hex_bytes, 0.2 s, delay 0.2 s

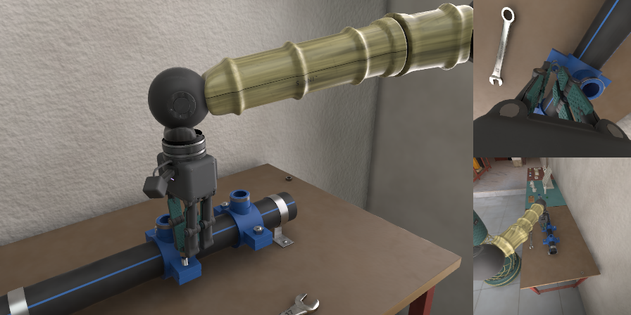R -85 341 505, 0 100 0, -69 0 72, 16. Camera 453, -2 37 93, 100 4 0

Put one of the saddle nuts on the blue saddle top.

7FE80383F800800800EA6
